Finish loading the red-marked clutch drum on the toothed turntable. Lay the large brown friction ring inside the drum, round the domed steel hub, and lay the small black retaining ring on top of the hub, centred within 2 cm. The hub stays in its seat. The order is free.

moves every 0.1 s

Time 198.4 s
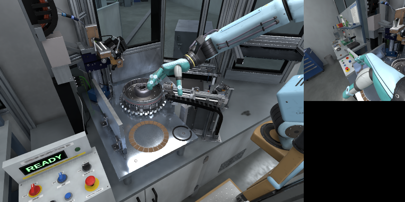C539 R510596385471560426406495533096t515488623i521606624m504606625r487607622l472604602e623520378

R501499499
Rt500499499i500502499
Rt500492497i500509496m500505498r500503499
Rt498485492i500517490m500513492r500510495l499505497
Rt499481487i500521485m500518487r500513492l499511492
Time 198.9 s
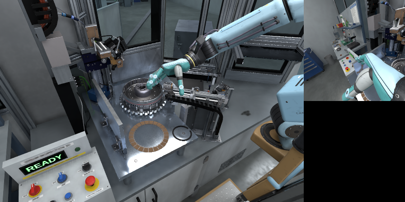C539 R510596385471560426406496533096t515480620i521612621m504612622r487611620l472606601e624520378

Rt499484488i500514489m500517487r500519485l498517485
Rt501490491i500509490m500512491l499513488
Rm500506495r500509492
Rl499505494
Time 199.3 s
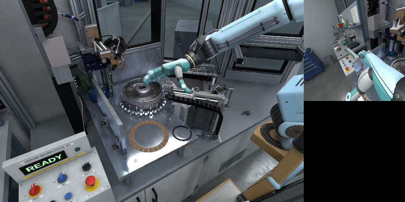C539 R510596385471560426406496533096t514464607i521629608m504630609r487629605l470622587e624520378

Ri501500501m500499501r500500501l498502497
Ri501494506m500495507r499495507l498491509
Ri501491507m500490507r499486508l499493508
Ri501484508m499486506r498484508l498495505
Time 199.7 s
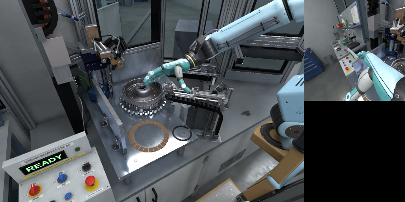C539 R510596385471560426406496533096t515464607i522624613m504625614r487624611l468617592e624520378

Ri502485507m498488506r497483507l498487510
Ri504483506m499483504r495482505l494485510
Ri504482505m501483503r497482504l495485509
Ri502482504m501483502r500482502l496484507
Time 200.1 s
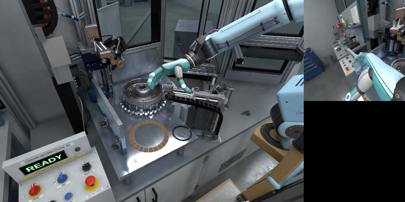C539 R510596385471560426406496533096t515464607i526602621m503604620r482600619l462602603e624520378

Ri499483502m501483500r502483501l498484506
Ri498483501m500483499r502483500l501484504
Ri498483499m500484498r502483498l504485503
Ri498483498m501484497r502484497l506486502
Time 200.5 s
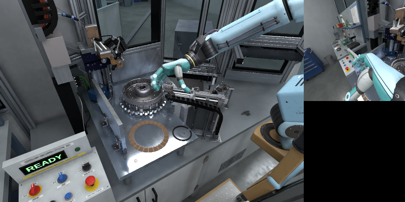C539 R510596385471560426406496533096t515463607i525579623m503582619r484577619l462581609e624520378

Ri498483496m501485495r502484496l506486500
Ri498484495m501485494r502485494l506486499
Ri498485494m500486493r502486493l506486498
Ri498485493m500487492r502486492l506487497
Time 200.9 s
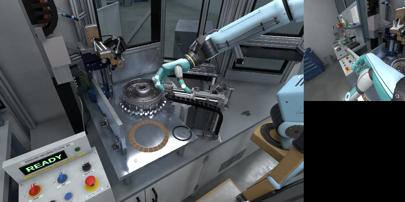C539 R510596385471560426406496533084t515463607i522560618m505565613r487559613l469565609e624520378

Ri499486492m500488492r502487491l506487496
Ri499487491m501489491r502488491l505487495
Ri499488490m501490490r502489490l505488494
R501499499i499489489m501491489r501490489l505489493
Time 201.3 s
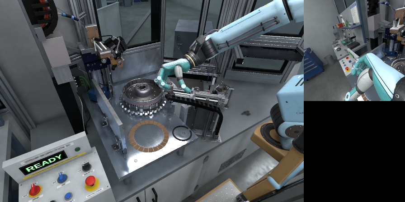C539 R510596385471560426406496533065t515463607i520539606m505547600r490540600l477546603e624520378

Ri499492490m500492489r501491489l505489492
Ri499495492m500493490r501494491l504492493
Ri500498494m500493491l503495494
Ri500499497m500494493l502498495
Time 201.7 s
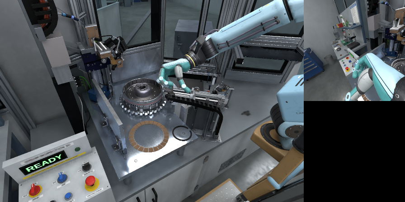C539 R510596385471560426406496533056t515464607i519531594m505537587r491531587l481534594e624520378

R500499499500499501500l502499496
R500500498499498503500l502499496
R500501498497496507500l502499495
R499502500496496511500l502499495
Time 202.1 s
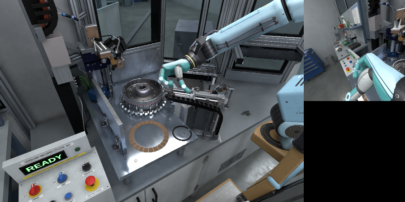C539 R510596384471559424405493531054t515464607i519531593m505533583r491531587l481533589e623520379

R497503503496497516500l502499495
R494506508496501519500l502499495
R493509511498505521500l502499495
R492513514500510521500l502500495
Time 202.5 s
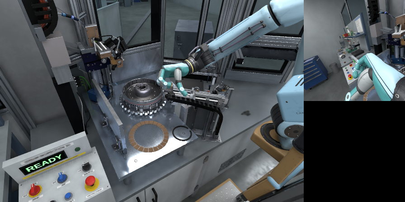C539 R508598386461549422408476531054t515464607i519531593m505533583r491531586l481532583e615521382

R492515515502514519500l502500495
R492518515504517516500l502500495
R492520514506519514500l502500495
R493522513507520511500l501501495
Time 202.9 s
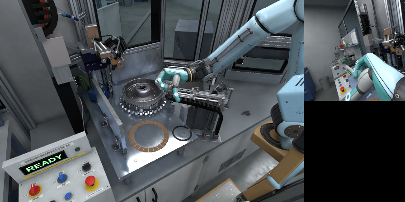C539 R505603392439542432421457544054t515464607i519531593m505533583r491531587l482531577e608523384

R493523512509521508500l500501496
R494524511509521505500
R494525509510521503500l500500499
R494526509511522501500
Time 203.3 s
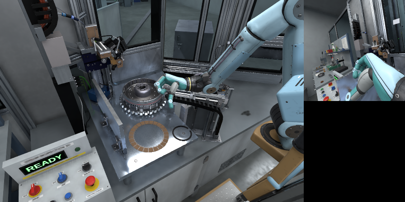C539 R502610396424542450435447555054t515464607i519531593m505533583r491531587l482532573e601525384

R494526508511522499500
R494526507511521497500
R495527506511521496500
R495527506511521494500
